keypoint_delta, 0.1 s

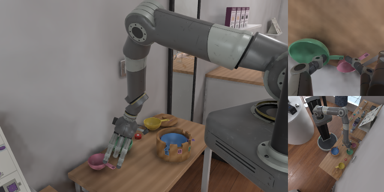R -133 613 913, -35 94 1, -12 -3 -99, 56, tips 0 -40 175, 30 124 157, 0 39 178, -30 125 157. Base. Camera 678, -1 35 94, 100 2 0

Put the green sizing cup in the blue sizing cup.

R500500500500499494501500507t500504500i500500500m500495500r500500500 B500500500
